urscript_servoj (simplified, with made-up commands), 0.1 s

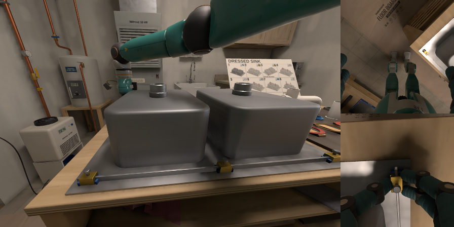R joints 87 44 -69 45 -93 85 -121, 636 -282 24, 1 1 -100, 77 -64 0, 9, tips 0 -14 144, 12 12 146, -12 12 145. L joints 122 46 -66 77 -69 110 -26, 469 72 347, 0 0 -100, 0 -100 0, 126, tips 0 75 145, 12 -74 147, -12 -74 147. Torso joints 466. Base. Head -46 20. Camera 172 -67 196, 65 -67 -34, -72 -70 0
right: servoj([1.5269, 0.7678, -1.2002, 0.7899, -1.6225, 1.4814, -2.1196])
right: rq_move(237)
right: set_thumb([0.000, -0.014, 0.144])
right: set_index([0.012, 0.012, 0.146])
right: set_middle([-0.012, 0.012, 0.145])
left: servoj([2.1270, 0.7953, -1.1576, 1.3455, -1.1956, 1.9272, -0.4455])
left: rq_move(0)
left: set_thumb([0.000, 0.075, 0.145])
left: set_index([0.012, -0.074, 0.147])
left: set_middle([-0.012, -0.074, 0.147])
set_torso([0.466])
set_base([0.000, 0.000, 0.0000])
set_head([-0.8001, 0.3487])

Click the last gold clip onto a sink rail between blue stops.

right: servoj([1.5324, 0.7736, -1.1990, 0.7979, -1.6198, 1.4900, -2.1151])
right: rq_move(255)
right: set_thumb([0.000, 0.021, 0.121])
right: set_index([0.012, -0.016, 0.130])
right: set_middle([-0.012, -0.015, 0.131])
left: servoj([2.1289, 0.7978, -1.1561, 1.3498, -1.1940, 1.9276, -0.4424])
set_base([0.000, 0.000, -0.0001])
